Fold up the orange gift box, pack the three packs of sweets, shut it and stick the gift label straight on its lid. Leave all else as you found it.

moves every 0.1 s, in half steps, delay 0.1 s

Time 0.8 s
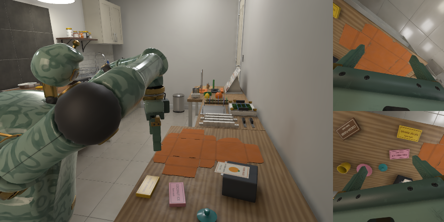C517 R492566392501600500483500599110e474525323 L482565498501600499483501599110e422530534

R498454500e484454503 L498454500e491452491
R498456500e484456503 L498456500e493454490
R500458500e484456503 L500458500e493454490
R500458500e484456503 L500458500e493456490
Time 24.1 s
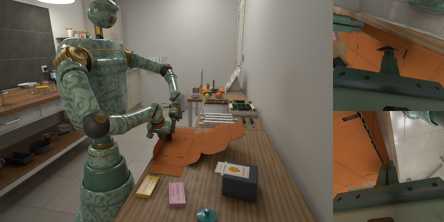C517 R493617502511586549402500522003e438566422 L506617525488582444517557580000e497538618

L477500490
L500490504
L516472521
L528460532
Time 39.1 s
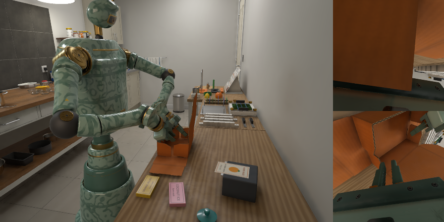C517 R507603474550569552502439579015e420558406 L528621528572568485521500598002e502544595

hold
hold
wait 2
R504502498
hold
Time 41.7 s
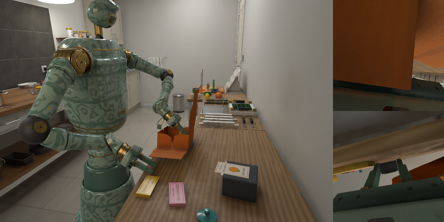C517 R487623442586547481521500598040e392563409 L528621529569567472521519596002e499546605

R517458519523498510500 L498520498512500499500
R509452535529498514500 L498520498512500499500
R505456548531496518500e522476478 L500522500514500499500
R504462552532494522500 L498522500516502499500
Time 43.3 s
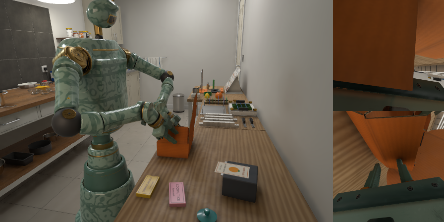C517 R511602472559571538517443580039e422556405 L528621527571568485520500598002e500548597

R510544523494502500500
R505542520476500504500 L500524506498502502500
R503542520465500509500e539522535 L500524504e500502498
R503540518457500513500
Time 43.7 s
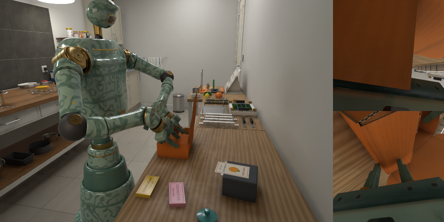C517 R512609475559574531518450585041e424562410 L528621527571569486520499598002e500548597

R503538516455498513500
R505536512455498511500
R505536508457498511500
R502534502461498511500
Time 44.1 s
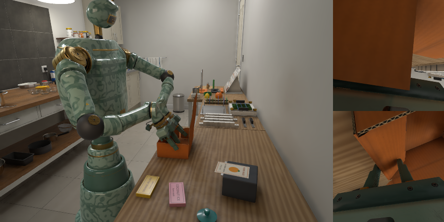C517 R512614476552585502521485597041e435566419 L528621528571569486521499598002e500547596

R502532496476500506500
R499530492492500503500
R499520492
hold
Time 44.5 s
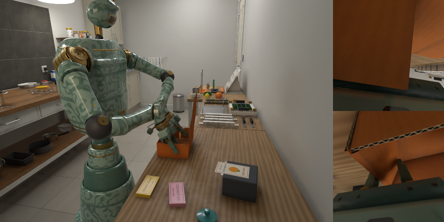C517 R512620475549587490521500598040e439569426 L528621528571569485521499598002e500547597

hold
hold
R504502496500500500460
hold
R504502496
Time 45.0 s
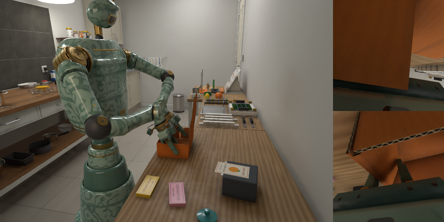C517 R512620475549587490520499598038e438568425 L528621528571569485521499598002e500547597

hold
R504504502
hold
hold
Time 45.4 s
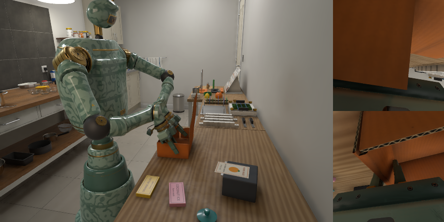C517 R512620474549586491521499598022e438568424 L528621528571569485521499598002e500547597

hold
hold
hold
R502502500500500500500
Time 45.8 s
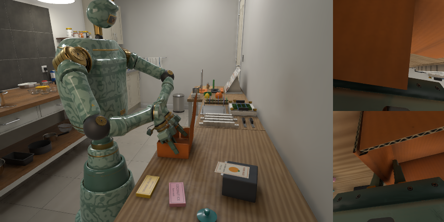C517 R512620474549586491521498598021e438568424 L528621528571569485521499598002e500547597

hold
R502502502
hold
R502502500500500500500
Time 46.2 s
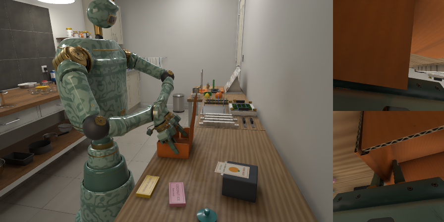C517 R512620473550586492521497598020e437568424 L528621528571569485521500598002e500547597

hold
hold
hold
R502502502498500500523
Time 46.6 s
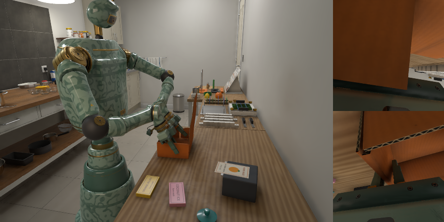C517 R512620473550586493521496598019e437568423 L528621528571569485521500598002e500547597

hold
hold
hold
R502502498498500504500
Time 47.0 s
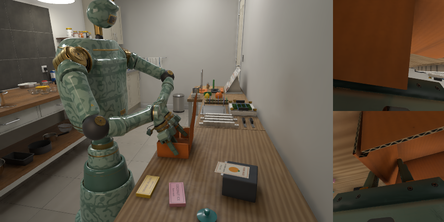C517 R512620474550586493521496598042e437568424 L528621528571569485521500598002e500547597

R502512498495500512500
R502520500497500520500
R500522500502500524500
R500520498504500522500
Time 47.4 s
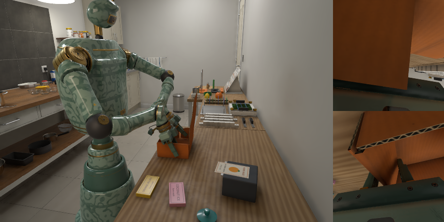C517 R512623474541591491521500598042e440568426 L528621528571569485521499598002e500547597

R500512498
R502504498500500504500
hold
hold
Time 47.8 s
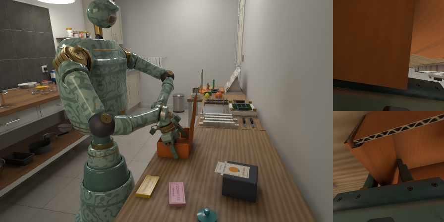C517 R512625473534594493521500598042e442567427 L528621528571569485521499598002e500547597

R500502494500500500460
R499502490500500500460
R499502492500500500463
hold
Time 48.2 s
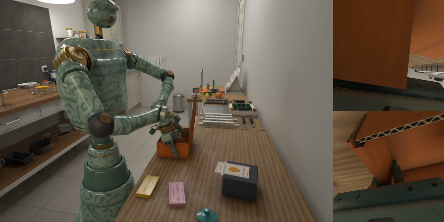C517 R511625472534594493521500598010e441567426 L528621527571569485521500598002e500547597

hold
hold
hold
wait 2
R504500502501500490508
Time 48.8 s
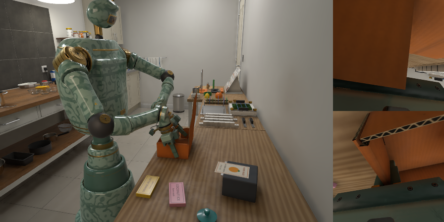C517 R511625472533594492521501598009e441567426 L528621527571569485521499598002e500547597

R504502502499500482500
R504502502496500474508
R502502502498500476500
R502502502499500484500
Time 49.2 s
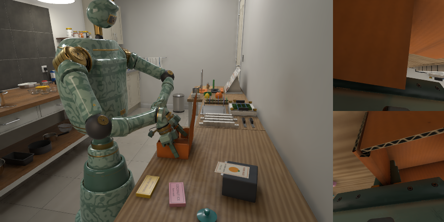C517 R512625472543590490520501598009e438568425 L528621527571569485522499598002e500547597

hold
hold
R500508502 L502518506498498502538
R500512502 L502512506
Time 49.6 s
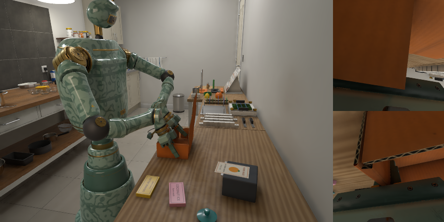C517 R512624471548587489521501598009e437569425 L528621527571569484522499598002e500547597

R500514502
R500518502
hold
hold
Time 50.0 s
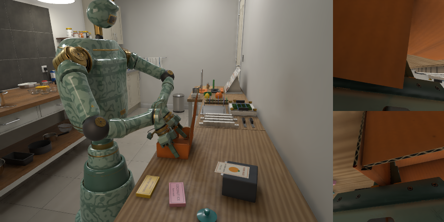C517 R512625472548587489520500598010e437569425 L528621528570570484521501598040e500547597

R500518502500500500490
L502506502
R500516502 L497502490502500502500
R500512502 L492494477500502506500
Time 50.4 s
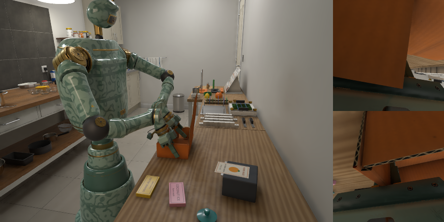C517 R512625472548587489520501598009e437569425 L527621528570570484521501598040e500547597

L490488469497502508500
L488484467493504511500e507486489
L490484467485508513500e508480499
L494486466479510516500
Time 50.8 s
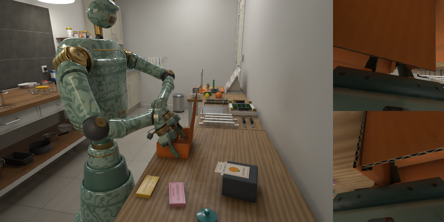C517 R512625472548587489520501598009e437569425 L525619522565574481523505597040e501545595

L499490464475510516500
L507492459475512516500
L519496462479510512500
L526496468484506507500
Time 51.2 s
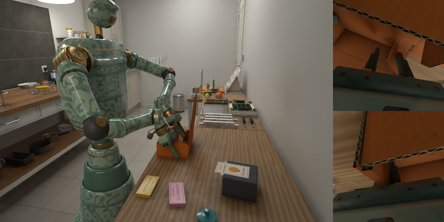C517 R512625472548587489520501598009e437569425 L524617514554576463528525593040e502542597

R500512502502500498500 L519498481492504505500
L504496498
L482478523504500502500e505480518
L463456545508498501500e506466534
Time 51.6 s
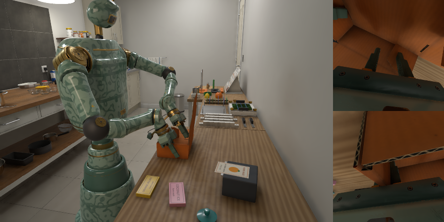C517 R512625472548587489521501598009e437569425 L528616509550575456530532590040e503541597

L456448555510498501500
L456452561512498501500
L461462573512496501500
L466472585510496499500e485474565
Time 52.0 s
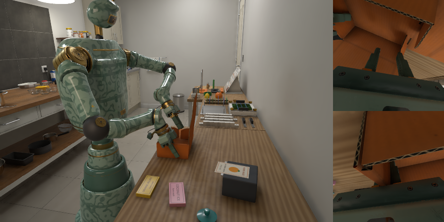C517 R512625472548587489520501598009e437569425 L519606520549578462529526592040e503534606

R498512500504502498500 L473482596508498499500e474474578
R498512500508502497500 L476488604508498497500e460480589
R500512500512500497500 L476494606508496495500e450486590
R500512500512500497500 L474500604509496491500e444494584
